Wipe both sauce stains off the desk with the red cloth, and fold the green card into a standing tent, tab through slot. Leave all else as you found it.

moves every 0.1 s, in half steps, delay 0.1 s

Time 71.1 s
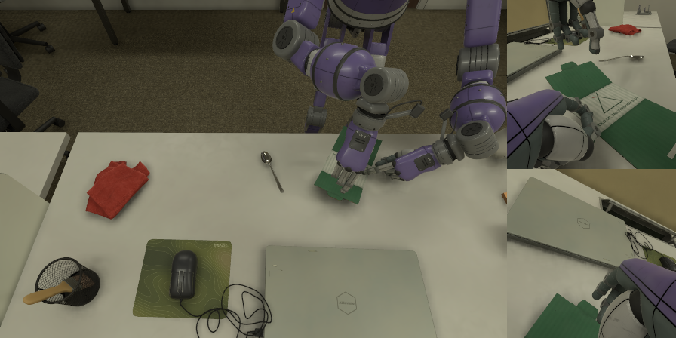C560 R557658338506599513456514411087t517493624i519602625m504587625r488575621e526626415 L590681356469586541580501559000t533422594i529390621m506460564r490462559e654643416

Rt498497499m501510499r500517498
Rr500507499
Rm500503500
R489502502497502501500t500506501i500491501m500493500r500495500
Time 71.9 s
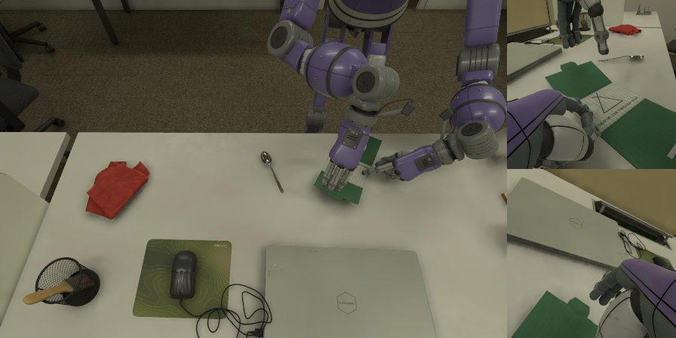C560 R551661339502600505454506412082t515497624i521595625m504594625r488595622e519631421 L590681356469586541580501559000t533422594i528390621m506460564r490462559e654643416

R476572501493502503500t500508501i500494500
R493568500t500502500i500499500r500499500
R503556507r500499500 Li496502501
R507524514 Li496502501
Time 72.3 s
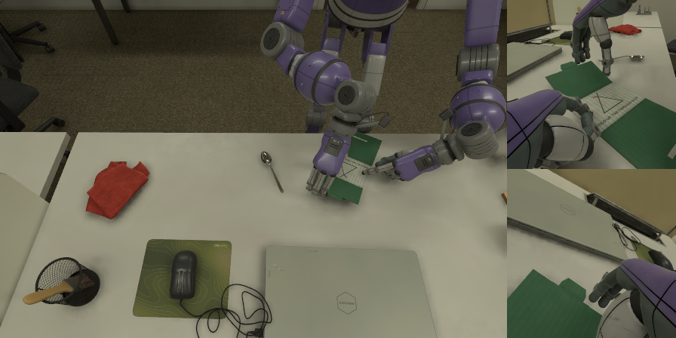C560 R546673340500600501453501412072t515504625i521590625m504592625r488592622e518635426 L590681356469586541580501559000t533422594i529390621m506460564r490462559e654643416

R508488517e490500505
R511462519
R514456523
R517458532500500500500
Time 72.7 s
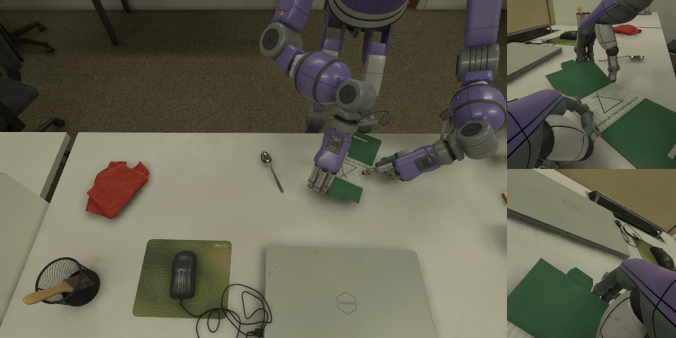C560 R548671344500600500453500412075t515501624i521592625m504592625r488592622e517636428 L590681356469586541580501559000t533422594i529390621m506460564r490462559e654643416

R522462540 Li496502501
R527468551
R531480556
R531490558
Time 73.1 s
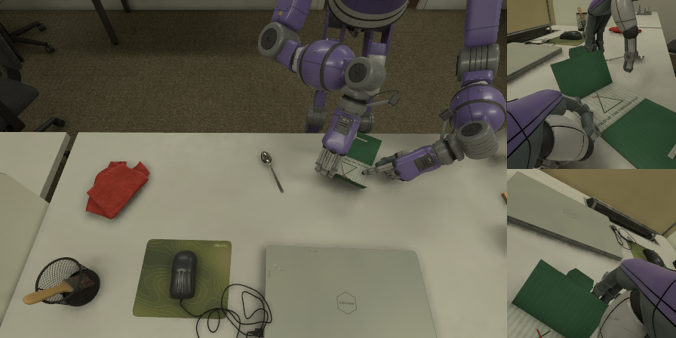C560 R553664353500600500453500412075t515501624i521592625m504592625r488592622e516638430 L590681356469586541580501559000t533422594i529390621m506460564r490462559e654643416

R529496554e500512514
R528504549 Li496503501
R522514543
R519520536
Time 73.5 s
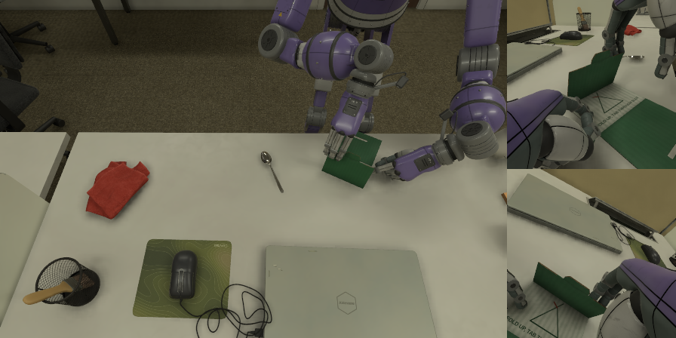C560 R558663363500600500453500412076t515501624i521592625m504592625r488592622e516640433 L590681356469586541580501560000t533422594i529390621m506460564r490462559e654643416

R517520530 Li495503501
R513518520
R505512510
R505496510
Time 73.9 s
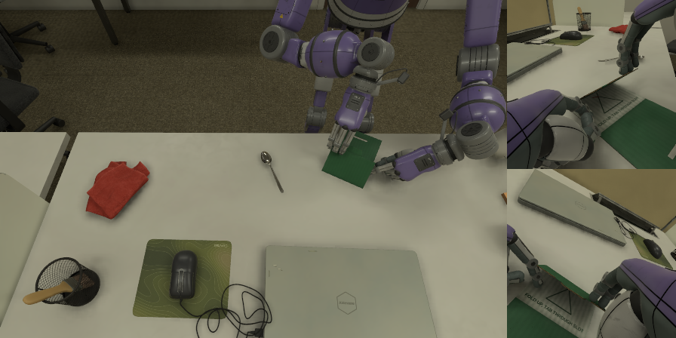C560 R562667370500600500453500412076t515501624i521592625m504592625r488592622e517643437 L590681356469586541580501559000t533422594i529390621m506460564r490462559e654643416

R510478518
R517470530499500502500t500506500m500499500r500495500
R522476540496500502500t500512500r500489500
R524492544490500505500t500513500r500489500
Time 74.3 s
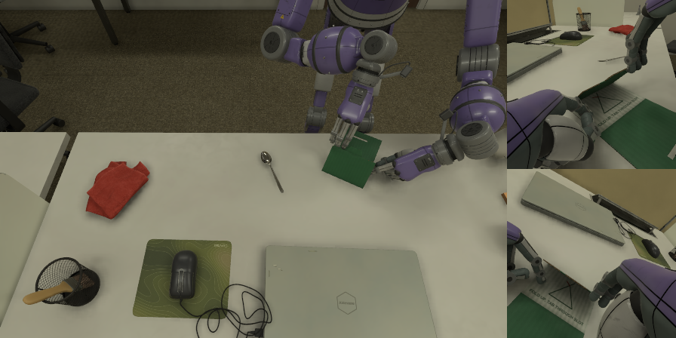C560 R564663375500600499453499412073t515504624i521592625m504592625r488589622e519644437 L590681356469586541580501559000t533422594i529390621m506460564r490462559e654643416

R525510542481500511500t500512500r500488500e500510519
R523522541473500516500t500502500i500497500m500498500r500503500
R520526539470500517500t501514498i500488500m500492500r500505500
R518530535471500515500t500501500i500496500m500495500r500496500e511526545
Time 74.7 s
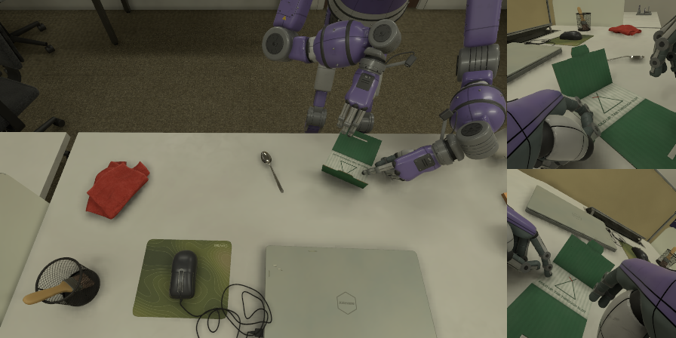C560 R569664382493599487453485413060t515516624i521591625m504592625r488579622e519645440 L590681356469586541580501559000t533422594i529390621m506460564r490462559e654643416

R517538530474500514500t500502500i500494500m500492500r500495500e516532556 Li496503502
R512542522479500510500i500492500m500489500e516528556
R509546513486500507500t500507499i500495500m500498500r500502499e514522552
R502546501492500505500t502525494i500487498m500495499r500501499e511518545 Li496502501
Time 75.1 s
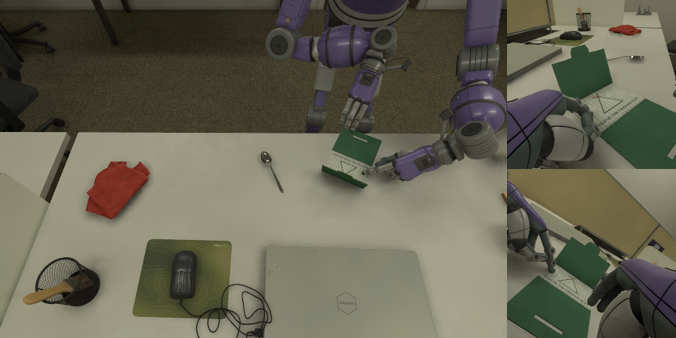C560 R572672388483593467456463418045t515519624i521580626m504579625r488578622e522652453 L590681356469586541580501559000t533422594i529390622m506460564r490462559e654643416

R499544494t500499500i500498500m500497500r500497500e509512534
R496532495i500497500
R498516496m500496501 Li496501500
hold
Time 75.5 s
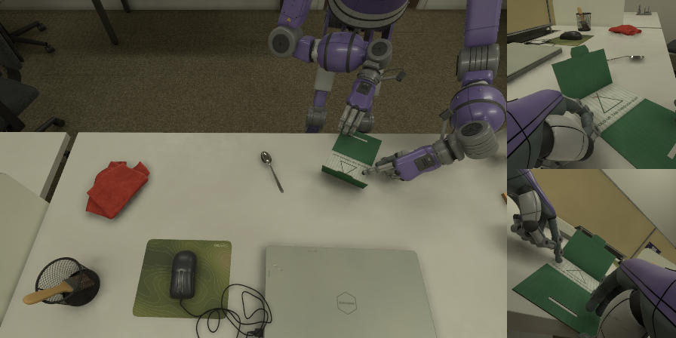C560 R572680388481592465457461419038t515523624i521575625m504576625r488576622e524653458 L590681356469586541580501559000t533422594i529390622m506460564r490462559e654643416

R498500499
Li496503500
R495500490
R486500474
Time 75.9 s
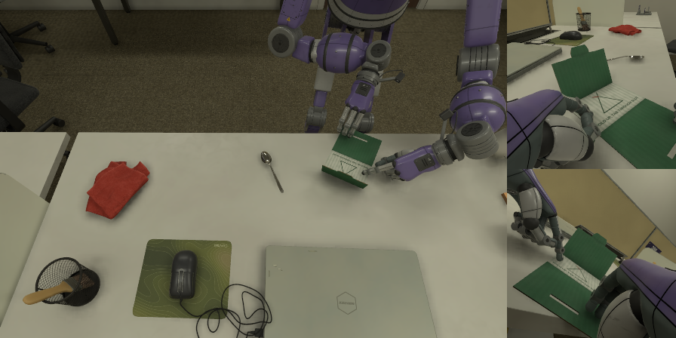C560 R572680388481592465456461419040t515519624i521574625m504574626r488575622e523653457 L590681356469586541580501559000t533422594i529389621m506460564r490462559e654643416

R485494471 Li496504502
R493488486501498498500 Li496505502
R498478496
R499470497 Li496504502
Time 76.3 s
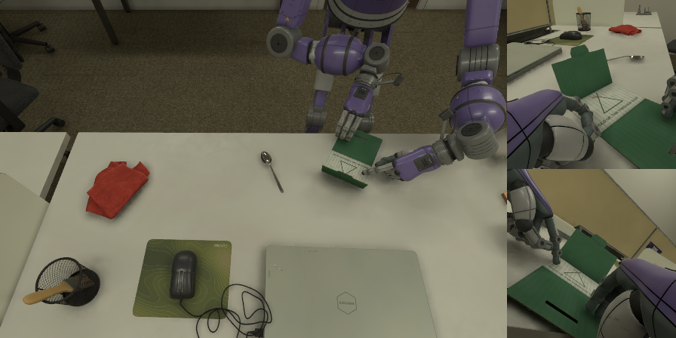C560 R569678384482592466457461418040t515519624i521574625m504574626r488575622e522653456 L590681356469586541580501559000t533422594i529390621m506460564r490462559e654643416

R497460493t500498500i500502500m500502499r500502500
R491450487e495494478
R484444478t500496500i500504500m500504500r500503500e493488470
R478440464e492484464
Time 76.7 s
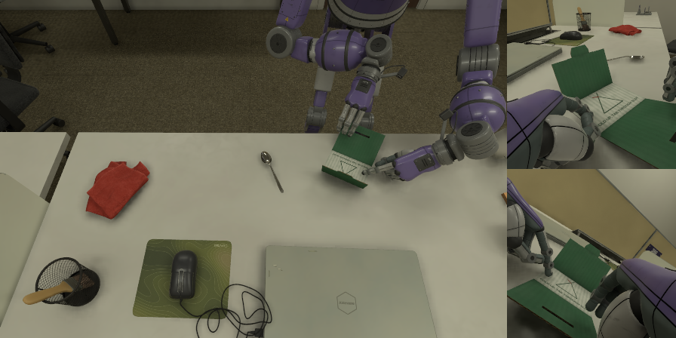C560 R568669382482592466457461418044t515517624i521576625m504576625r488577622e521651452 L590681356469586541580501559000t533422594i529390621m506460564r490462559e654643416

R472440451499500502500t499495500i500504500m500504500r500504500e493482460
R468442439m500503500e489478455
R463452431t499495500i500504500m500504500r500504500e488476456
R461466427e486476462
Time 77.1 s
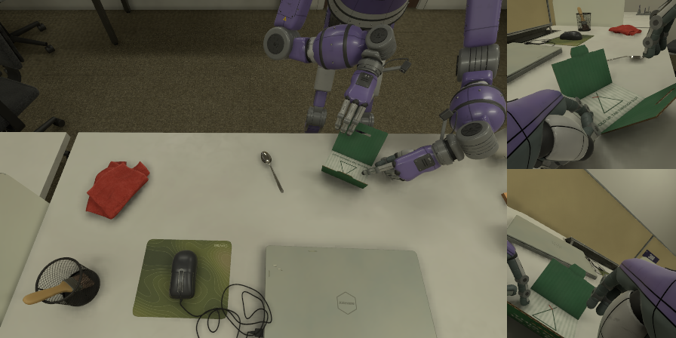C560 R562657371482592465457461419054t515511624i521580625m504580625r488581622e519647443 L590681356469586541580501559000t533422594i529390621m506460564r490462559e654643416

R462482430501500498500e487478468
R465494432504500498500e488480474
R469506442505500496500t500502501e491484477
R473514449508500495500t501502501
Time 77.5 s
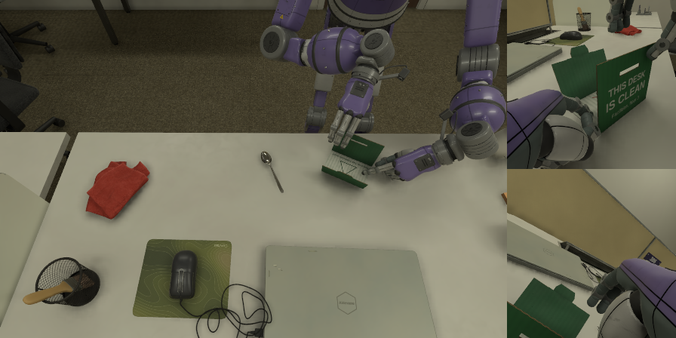C560 R555654358483593467457463418059t514508624i521582625m504582625r488583622e517643437 L590681356469586541580501559000t533422594i529390621m506460564r490462559e654643416

R476518456512500493500t501503500
R482518465518500490500t501503500 Li496505501
R484520473525500487500
R488522478530500483500t500502500
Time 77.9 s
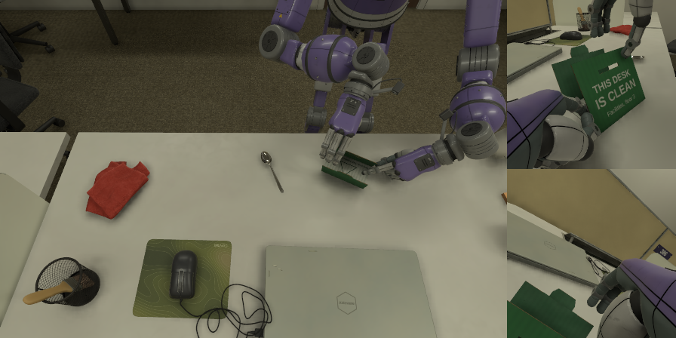C560 R551657350487596475455472415057t515510625i521582625m504582625r488583622e517641434 L590681356469586541580501560000t533422594i529390621m506460564r490462559e654643416

R492520483531500482500t500502500
R494520487532500483500
R495518492531500485500 Li496506502
R498516496529500485500
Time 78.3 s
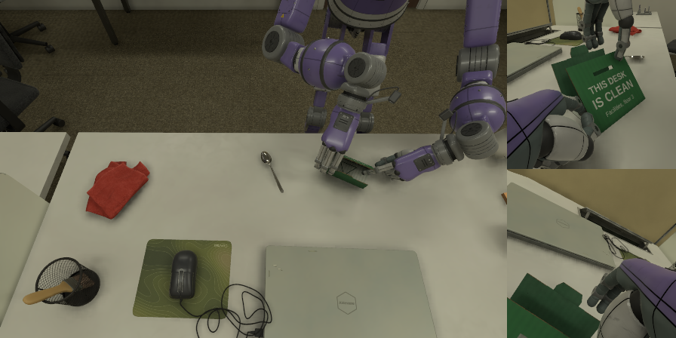C560 R549662347500600500453500412056t515512625i521582625m504582625r488583622e520638428 L590681356469586541580501560000t533422594i529390621m506460564r490462559e654643416

R502512504522500488500t500499500i500495500m500495500r500495500
R507508512
R511504519i500495500m500495500r500495500e495504508
R513502525i500495500m500496500r500496500
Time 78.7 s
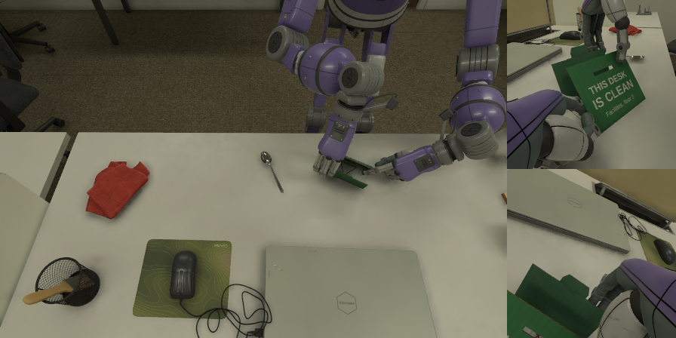C560 R551664349507599513454515413052t515511625i521578625m504578625r488578622e521637427 L590681356469586541580501559000t533422594i529390621m506460564r490462559e654643416

R515502529496500502500t501517498i500492499m500496499 Li496507503
R517504530492500505500t502534493i500484497m500492498
R517506530490500505500t504545485i500477493m500488496r500496500 Li496506503
R517512530488500507500t503528490i500485496m500491498r500495500
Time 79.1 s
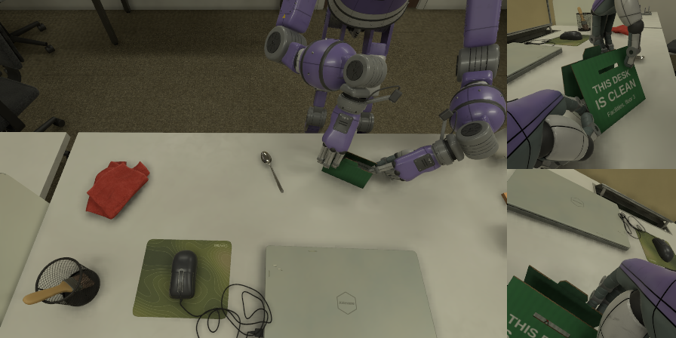C560 R553664354506599510453511412032t516525623i521570624m504573624r488575622e521639430 L590681356469586541580501560000t533422594i529390621m506460564r490462559e654643416

R515514529488500507500t501510497i500487497m500491499r500492500
R514518526491500506500t499495503i499491499m500495501r500490500 Li497504501
R513524520495500504500t498486506i499494499m500496500
R509526515t498482506i500499500m500499500
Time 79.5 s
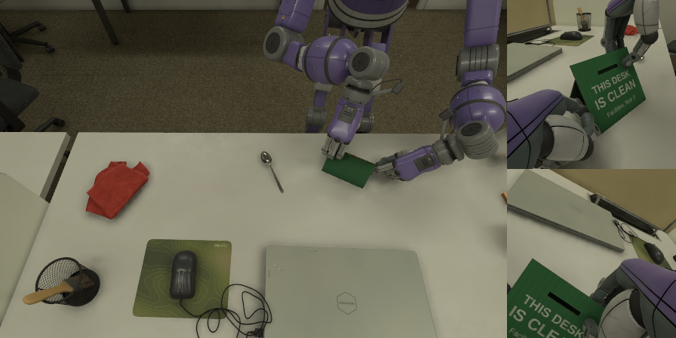C560 R556666360501600500453501412007t516542619i521563624m504564624r488565622e520643436 L590681356469586541580501560000t533422594i529391622m506460564r490462559e654643416

R503522509t499489503i500502501m500503501
R501514503i500502501
Rt501501500i500499501m500500501r500499500
Rt501501500i500499500r500498500 Li496505501
